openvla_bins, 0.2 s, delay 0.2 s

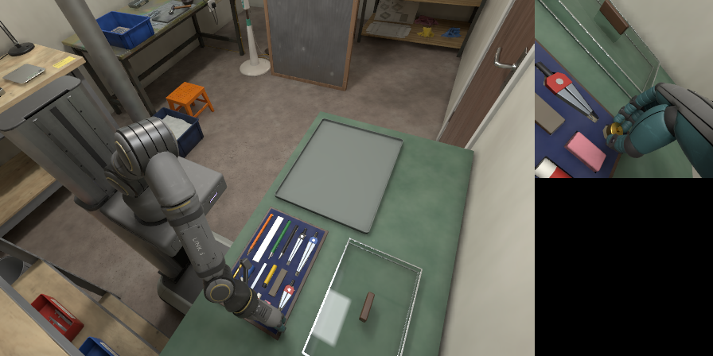R 14 361 692, 11 61 79, 87 33 -37, 14, tips 12 25 104, 18 52 105, 3 51 106. Base. Camera 799, -11 -61 -79

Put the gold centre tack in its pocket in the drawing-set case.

128 129 129 128 128 128 1 128 128 128 128 127 128 128 128 128 128 128 128
